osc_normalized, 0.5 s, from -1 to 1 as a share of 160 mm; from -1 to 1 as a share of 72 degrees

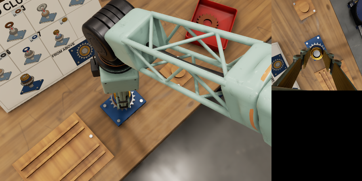R 989 57 116, 0 -1 -100, -82 57 0, 49. Camera 753 228 930, 25 -24 -94, -68 -74 1

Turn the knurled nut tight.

[0.000, 0.000, -0.002, 0.002, 0.003, -0.617, 0.55]
